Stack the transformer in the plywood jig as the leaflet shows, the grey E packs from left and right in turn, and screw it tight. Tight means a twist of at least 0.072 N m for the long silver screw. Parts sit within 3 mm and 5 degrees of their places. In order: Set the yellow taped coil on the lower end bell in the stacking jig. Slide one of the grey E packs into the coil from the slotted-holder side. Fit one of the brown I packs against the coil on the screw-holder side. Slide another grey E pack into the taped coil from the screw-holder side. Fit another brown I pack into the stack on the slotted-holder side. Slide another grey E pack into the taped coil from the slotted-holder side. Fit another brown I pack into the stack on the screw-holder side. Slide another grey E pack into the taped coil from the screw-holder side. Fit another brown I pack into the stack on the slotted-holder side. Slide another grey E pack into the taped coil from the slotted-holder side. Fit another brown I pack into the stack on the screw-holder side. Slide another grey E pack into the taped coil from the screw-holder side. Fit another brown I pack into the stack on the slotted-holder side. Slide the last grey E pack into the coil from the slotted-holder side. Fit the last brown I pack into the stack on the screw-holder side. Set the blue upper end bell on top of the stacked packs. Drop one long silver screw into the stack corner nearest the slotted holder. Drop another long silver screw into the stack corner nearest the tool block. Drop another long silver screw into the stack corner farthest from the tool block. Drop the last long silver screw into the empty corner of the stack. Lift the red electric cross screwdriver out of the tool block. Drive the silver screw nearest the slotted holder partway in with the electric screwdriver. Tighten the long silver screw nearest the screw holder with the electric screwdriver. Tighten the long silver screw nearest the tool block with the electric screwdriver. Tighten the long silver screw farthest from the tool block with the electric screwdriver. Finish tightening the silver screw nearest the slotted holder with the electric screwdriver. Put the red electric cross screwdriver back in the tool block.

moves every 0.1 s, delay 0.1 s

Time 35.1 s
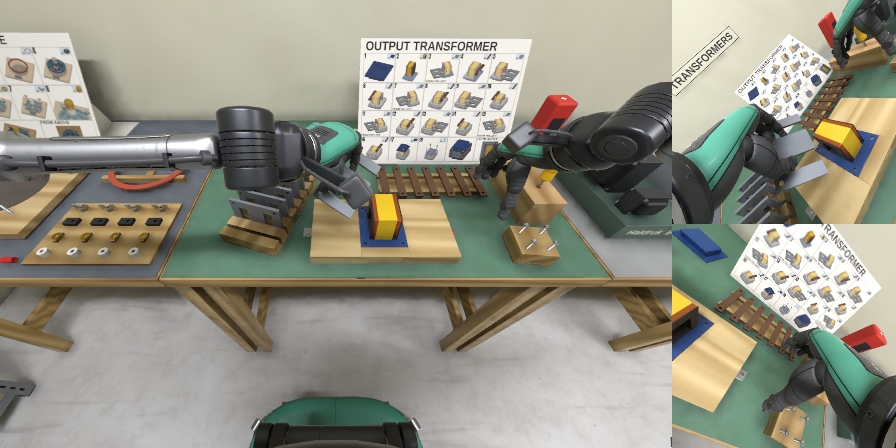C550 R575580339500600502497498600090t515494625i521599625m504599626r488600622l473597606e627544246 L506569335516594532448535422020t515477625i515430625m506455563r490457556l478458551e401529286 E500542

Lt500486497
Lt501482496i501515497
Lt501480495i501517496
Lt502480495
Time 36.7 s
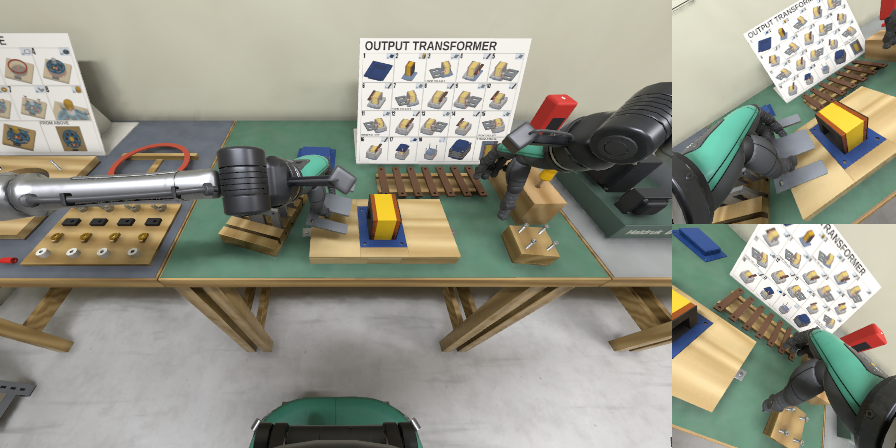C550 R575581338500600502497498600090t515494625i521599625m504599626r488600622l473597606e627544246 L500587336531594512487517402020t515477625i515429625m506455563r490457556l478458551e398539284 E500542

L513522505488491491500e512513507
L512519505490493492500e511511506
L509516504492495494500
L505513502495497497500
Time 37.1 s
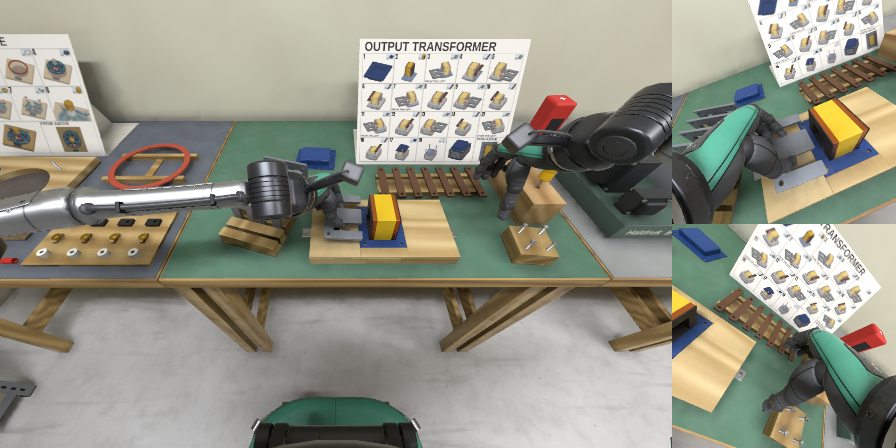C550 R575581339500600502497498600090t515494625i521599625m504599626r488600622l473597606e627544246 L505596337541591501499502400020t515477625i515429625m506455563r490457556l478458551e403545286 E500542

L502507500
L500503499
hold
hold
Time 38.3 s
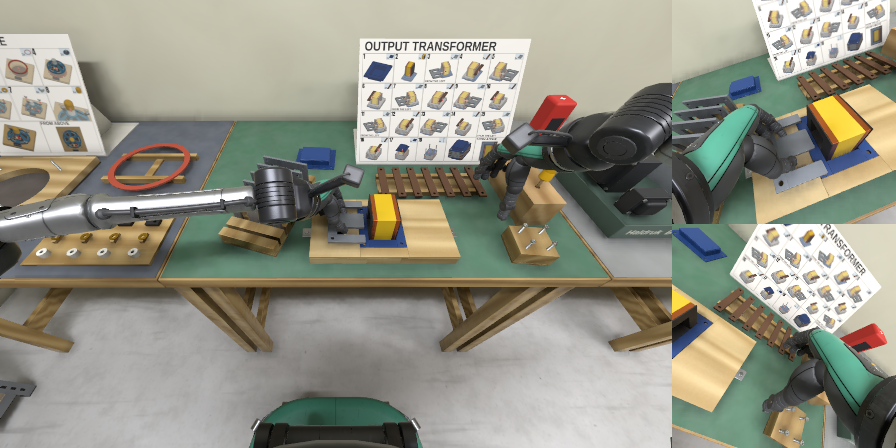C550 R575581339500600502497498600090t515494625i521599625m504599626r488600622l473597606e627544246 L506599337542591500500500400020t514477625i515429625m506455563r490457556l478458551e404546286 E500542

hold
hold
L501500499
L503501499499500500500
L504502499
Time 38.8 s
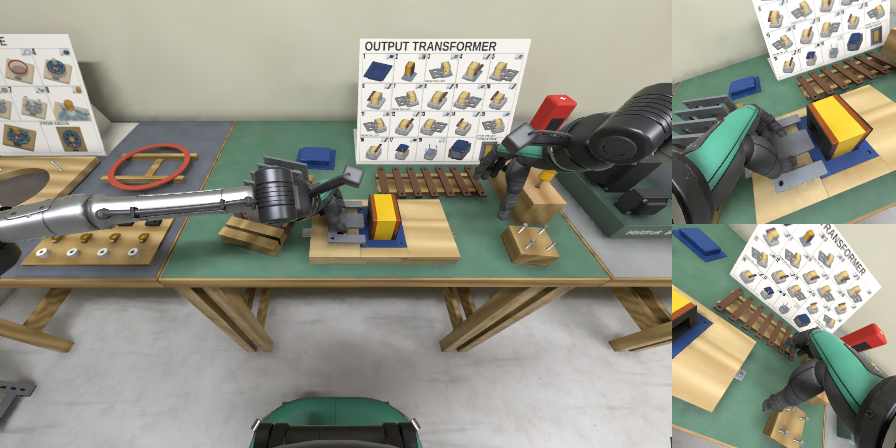C550 R575581339500600502497498600090t515494625i521599625m504599626r488600622l473597606e627544246 L506599337542591500500500400020t514477625i515429625m506455563r490457556l478458551e404547287 E500542

L504501500
L505500500
L506499499
L506499499
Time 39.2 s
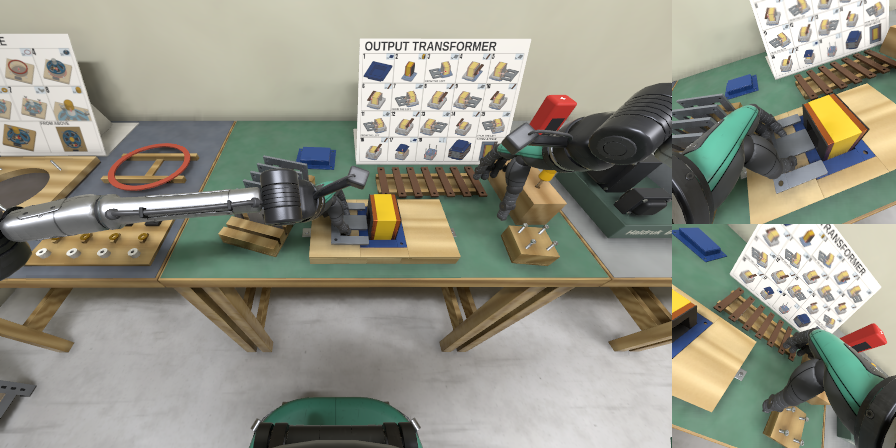C550 R575581339500600502497498600090t515494625i521599625m504599626r488600622l473597606e627544246 L509600337542591499500499400020t514477625i515429625m506455563r490457556l478458551e406547288 E500542

L506499500
L506498500
L506498500
L505499500
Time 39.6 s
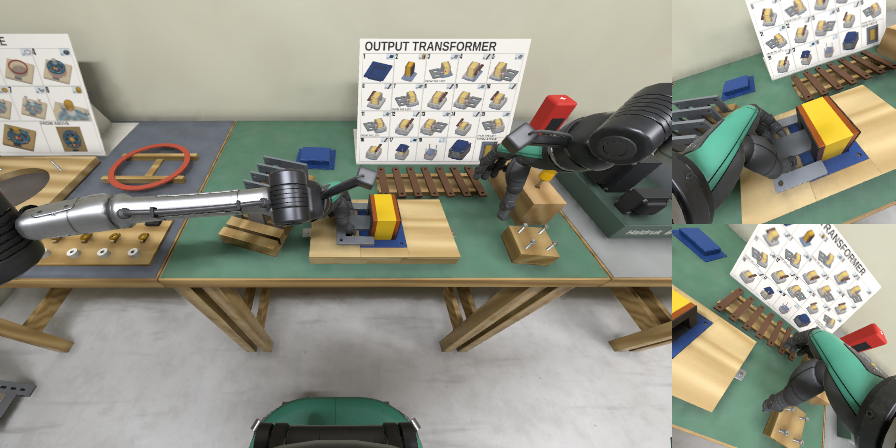C550 R575581339500600502497498600090t515494625i521599625m504599626r488600622l473597606e627544246 L511600337542591499500499400020t514477625i515429625m506455563r490457556l478458551e408548289 E500542

L505499500
L506498500
L506498500
L505499499
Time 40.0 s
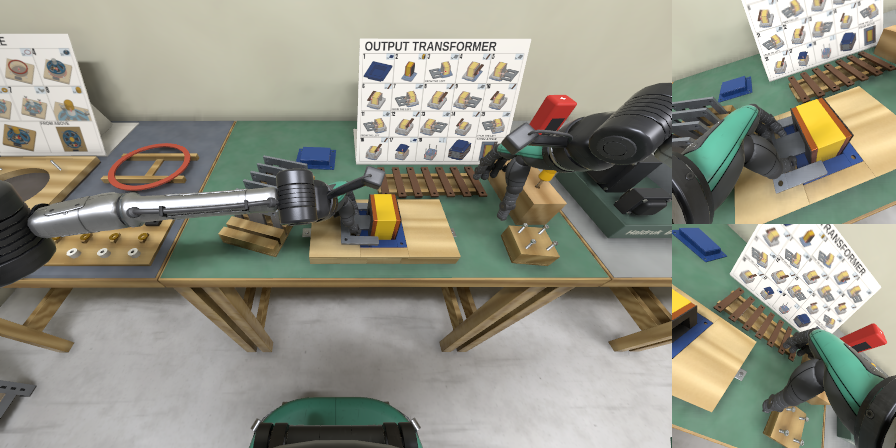C550 R575581339500600502497498600090t515494625i521599625m504599626r488600622l473597606e627544246 L514600337542591499500499400020t514477625i515429625m506455563r490457556l478458551e411548290 E500542

L505499499
L505499500
L504499500
hold
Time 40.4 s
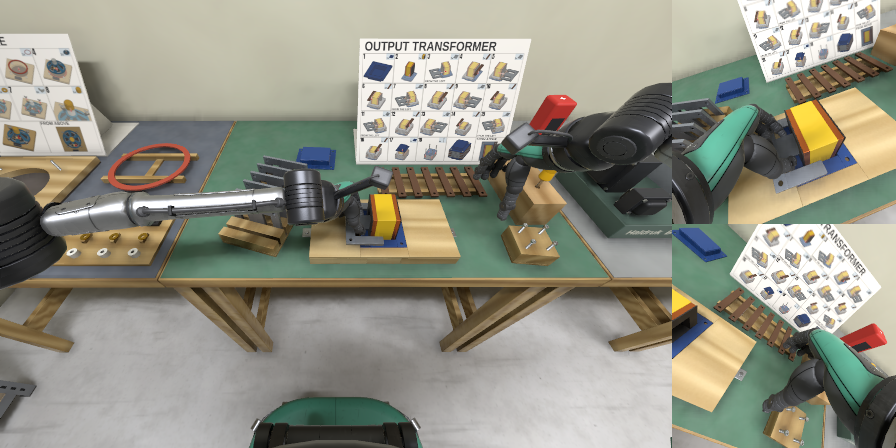C550 R575581339500600502497498600090t515494625i521599625m504599626r488600622l473597606e627544246 L516600337542591499500499400020t514477625i515429625m506455563r490457556l478458551e412549291 E500542

hold
hold
L500499500t501493499i501507499
Lt499500500i500501500
Lt500501500i500499500
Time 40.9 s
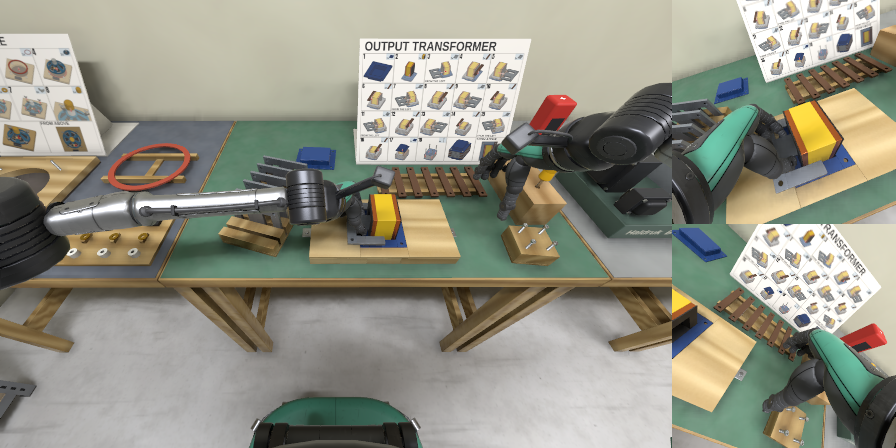C550 R575581339500600502497498600090t515494625i521599625m504599626r488600622l473597606e627544246 L516600337542591499500499400021t514478625i515428625m506455563r490457556l478458551e412549291 E500542

Lt500502500i500498500
Lt500502500
Lt500504500i500497500m500501503r500501502l500501501
Lt501503500m500500506r500502506l501503503
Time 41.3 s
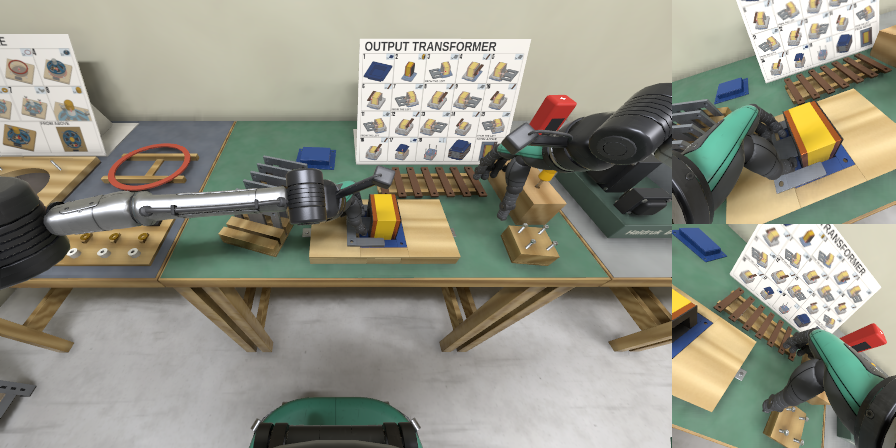C550 R575581339500600502497498600090t515494625i521599625m504599626r488600622l473597606e627544246 L516600337542591499500500400024t514480625i515426625m506455564r490457556l478458551e412549291 E500542

Lm500500506r500501504l500501504
Lm500500506r500503504l500501503
Lm500501505r500501505l500501505
L500500500m500501504
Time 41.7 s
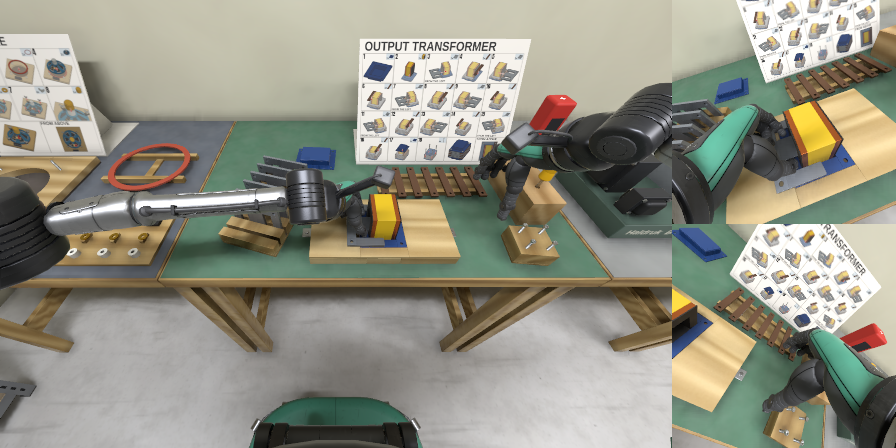C550 R575581339500600502497498600090t515494625i521599625m504599626r488600622l473597606e627544246 L516600337542591499500500400026t515482625i515425625m506456571r490461562l478461556e412549291 E500542

Lm500500502r500499503l501500504
L500499500m500500501r500500502
L500497499m500500501r500500501e500495502
L499495498500501500500
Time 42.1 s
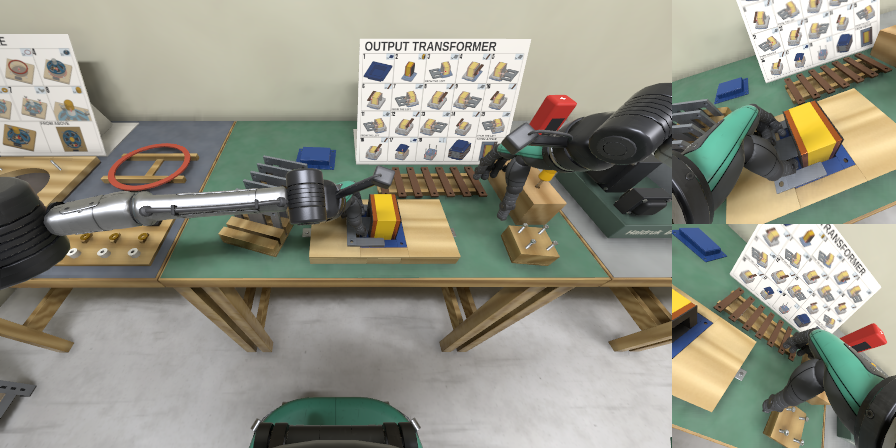C550 R575581339500600502497498600090t515494625i521599625m504599626r488600622l473597606e627544246 L516599337542591499500500400026t515482625i515425625m506457574r490460566l479461559e412548291 E500542

L496493497500502500500
L490493494500503500500
L484494489500505500500
L480498487500506500500
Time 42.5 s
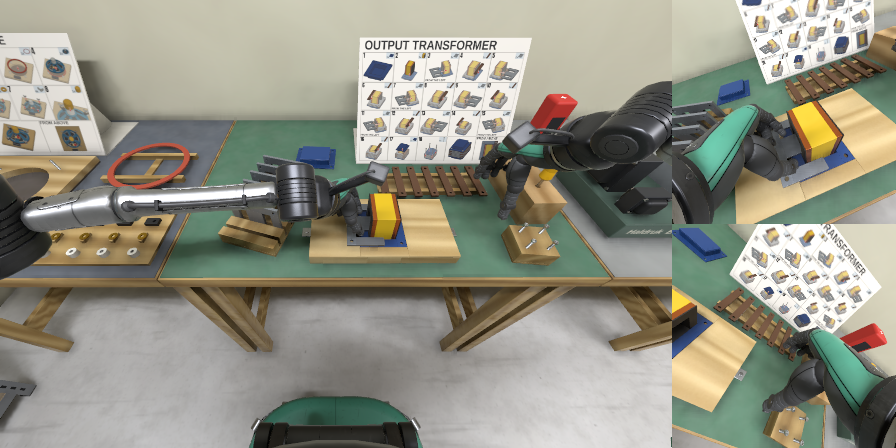C550 R575580338500600502497498600090t515494625i521599625m504599626r488600622l473597606e627544246 L512596334542591498495500400026t515482625i515425625m506457574r490460566l479461560e407546289 E500542

L479501488500506499500
L481505491500505499500
L486507495
L493508498
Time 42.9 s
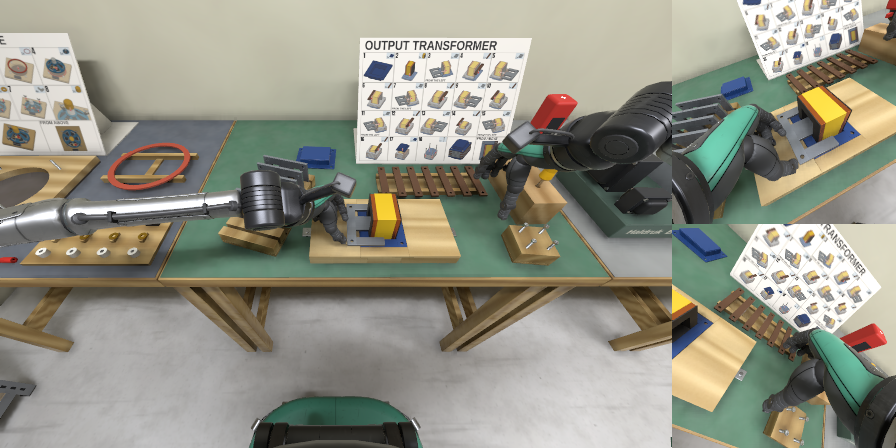C550 R575580339500600502497498600090t515494625i521599625m504599626r488600622l473597606e627544246 L504598331543590495488500401026t515482625i515425625m506457574r490460566l479461560e399546283 E500542

L498506499
L499503500
hold
hold
Lt500499500
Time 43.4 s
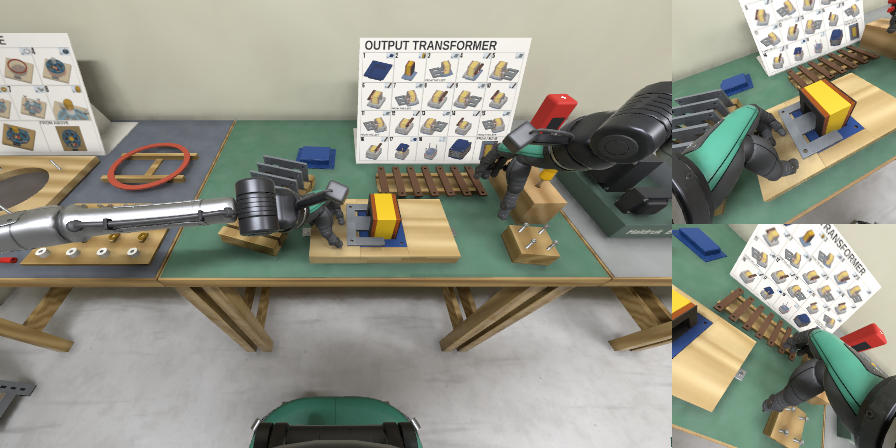C550 R575580339500600502497498600090t515494625i521599625m504599626r488600622l473597606e627544246 L504600330543590495488500401026t515482625i515425625m506457574r490460566l479461560e399546282 E500542

L501500500
L502500500500501500500
L503500500t499499499
L504500500
L505500500
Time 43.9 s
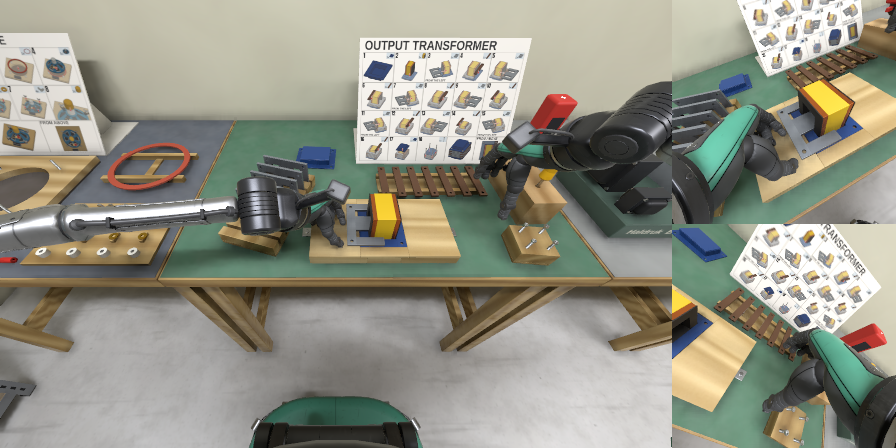C550 R575580339500600502497498600090t515494625i521599625m504599626r488600622l473597606e627544246 L505600330543590494487500401025t515481624i515425625m506457574r490460566l479461560e399546283 E500542

L506500500
L507500500t500501500e506498505
L507500500
L506500499i501500500
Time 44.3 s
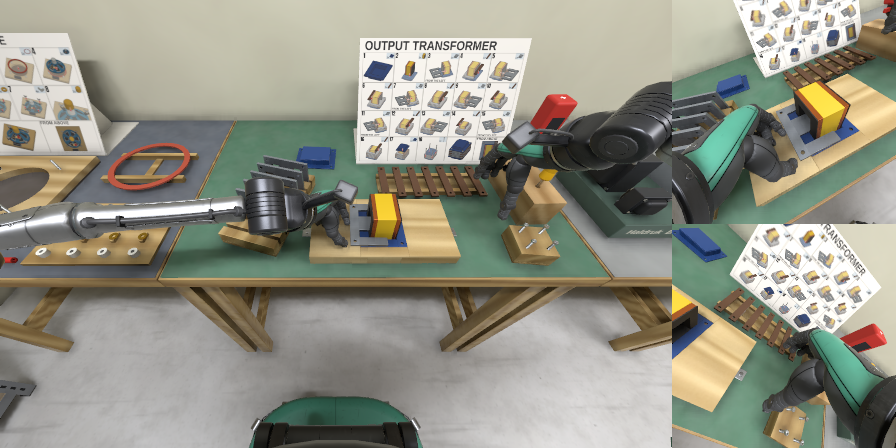C550 R575580339500600502497498600090t515494625i521599625m504599626r488600622l473597606e627544246 L507600331543590494487500401025t514481624i515425625m506457574r490460566l479461560e402546285 E500542

L506501499
L506500500t501500501
L506500500
L506500500
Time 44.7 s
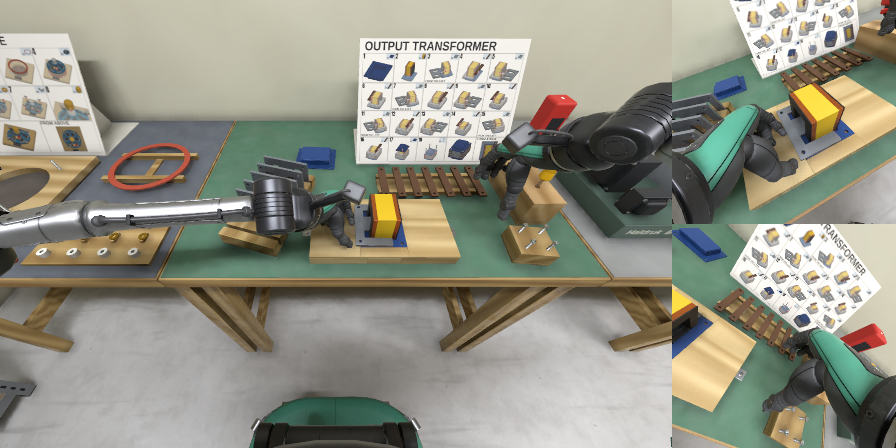C550 R575581339500600502497498600090t515494625i521599625m504599626r488600622l473597606e627544246 L510600331543590494487500401026t515481624i515425625m506457574r490460566l479461560e403547286 E500542

L506501500i500501500
L505501500
hold
hold
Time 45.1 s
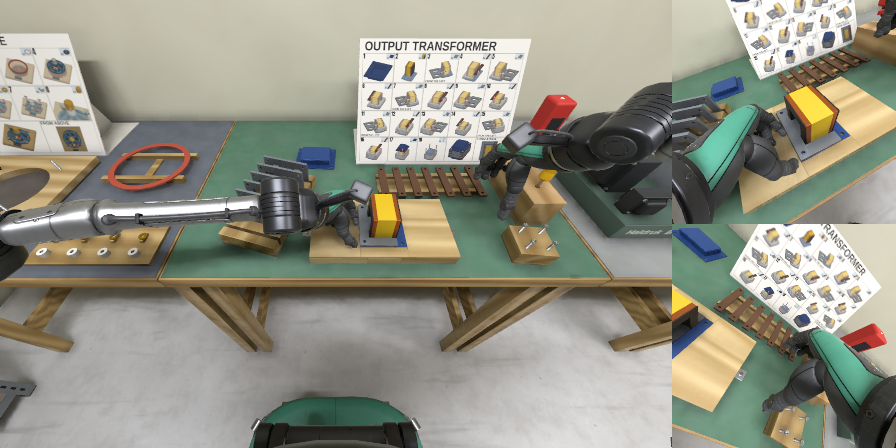C550 R575581339500600502497498600090t515494625i521599625m504599626r488600622l473597606e627544246 L512600331543590494487500401025t515481625i515425625m506457574r490460566l479461560e405547287 E500542

L501501500
hold
hold
Li500500501
Lt499500500
Li500499500
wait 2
Lt499501499
Lt499499499i500501500
L500500500t499495500i500505500
L498499500t500496500
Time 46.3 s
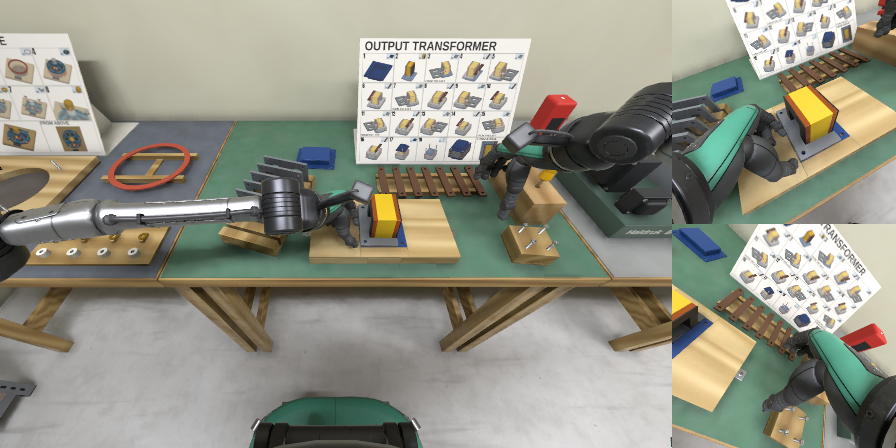C550 R575581339500600502497498600090t515494625i521599625m504599626r488600622l473597606e627544246 L512600331543590494487500401024t515480624i515426625m506457574r490460566l479461560e405547287 E500542

L496496500t500496500i500505500
L493490500t500496500i500505500
L492483501501502501500
L492479503502504502500t500497500
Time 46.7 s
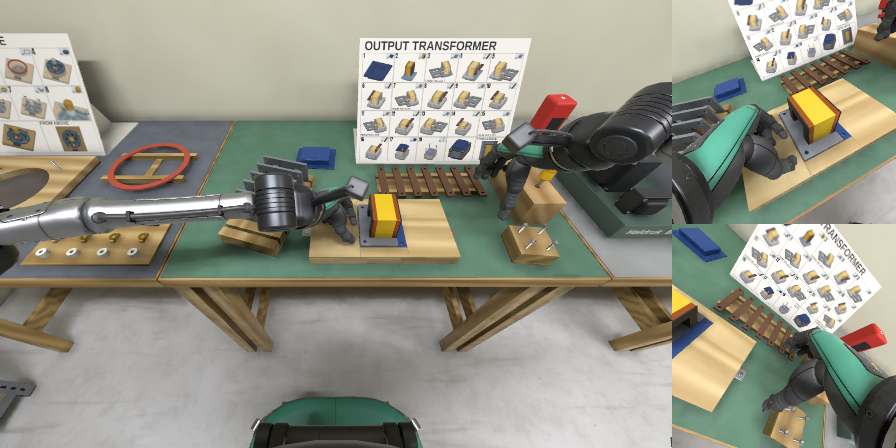C550 R575581339500600502497498600090t515494625i521599625m504599626r488600622l473597606e627544246 L509596331542591494486500401016t515475624i515432626m506457574r490460566l479461560e403545286 E500542

L495480506504508502500t500495499i501506498
L498483508506512503500t501487497i502514496m500500497r500500497l500500498e498484501
L501486511507514505500t500499500i500502500m500499500r499500500l500501500
L503489513508516506500t500496499i500503499m500500499r500500499l500500499
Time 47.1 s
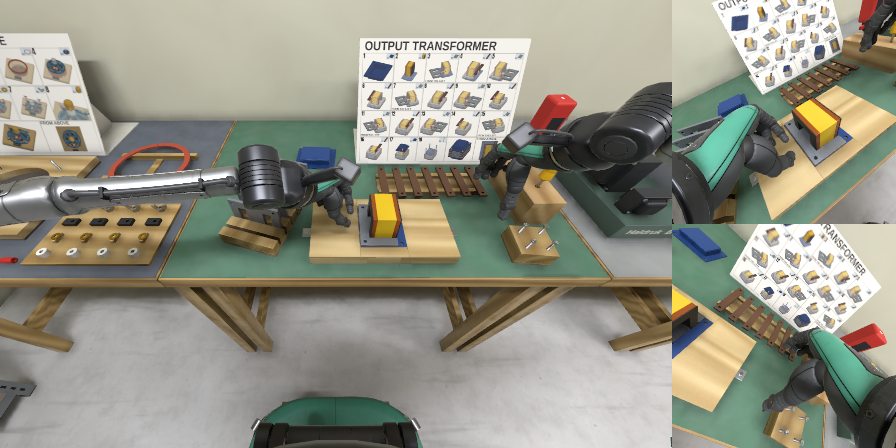C550 R575581339500600502497498600090t515494625i521599625m504599626r488600622l473597606e627544246 L508589334537593496471507405002t516467623i516442623m506457572r490460564l479461558e401539286 E500542

L505490514508517506500t499507502i498491502m500500502r500500502l500500501
L505491515509516506500
L505493516509516506500
L507494517509517506500
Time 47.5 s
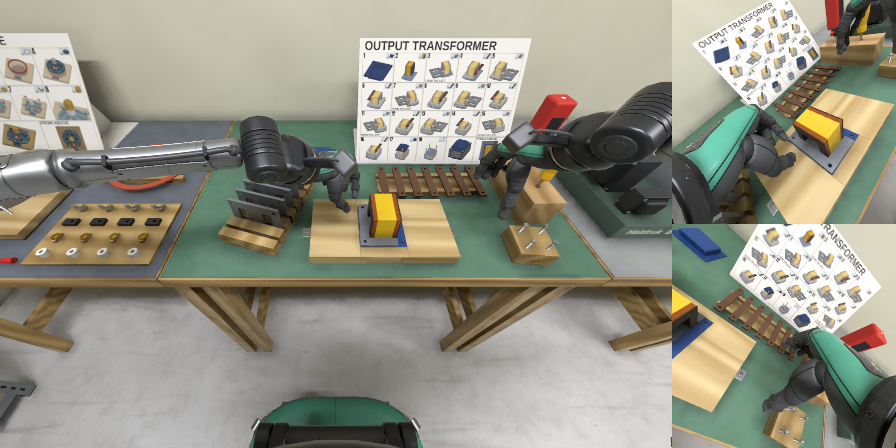C550 R575580339500600502497498600090t515494625i521599625m504599626r488600622l473597606e627544246 L510585341527596500447515416013t515473624i515434625m506456574r490460566l479461559e404535289 E500542

L509494518509516506500
L510496518509516507500
L511498519508516508500
L512500519509516508500
